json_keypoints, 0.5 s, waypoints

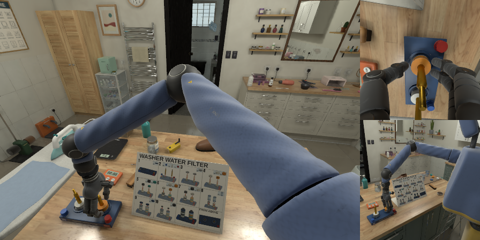R 677 212 63, 0 1 -100, -92 38 1, 55, tips 0 -40 177, 15 38 178, -15 38 178. Base. Camera 146 -24 787, 83 -22 -51, -25 -97 0
{"arm": {"points": [677.0, 211.1, 183.2, 711.4, 197.8, 63.0, 642.1, 226.2, 63.4], "thumb": [0.0, -39.5, 176.8], "index": [15.2, 37.8, 178.1], "middle": [-15.2, 37.9, 178.2]}, "base": [0.0, 0.0, 0.000]}

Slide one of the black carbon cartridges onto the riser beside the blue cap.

{"arm": {"points": [684.6, 187.7, 346.2, 718.2, 173.0, 225.8, 649.3, 203.6, 226.5], "thumb": [0.0, -39.8, 176.8], "index": [15.2, 38.0, 178.1], "middle": [-15.2, 39.0, 178.1]}, "base": [0.0, -0.1, 0.000]}
